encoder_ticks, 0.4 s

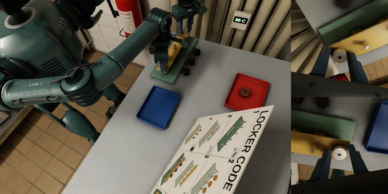R joints 97 -18 -91 59 -82 91 -124, 426 172 78, 0 0 -100, 36 -93 0, 36. L joints 102 72 -97 100 95 -94 167, 434 393 76, -1 -1 -100, -66 -75 1, 36. Torso joints 268. Base. Camera 650 -254 655, -33 39 -86, 89 44 -14
3154,1846,1012,2717,1111,3079,632,36,3206,2868,944,3188,3129,982,3949,36,268,0,0,2048

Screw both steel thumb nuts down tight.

3154,1846,1012,2717,1111,3079,631,0,3206,2868,945,3188,3129,982,3952,0,268,0,0,2048
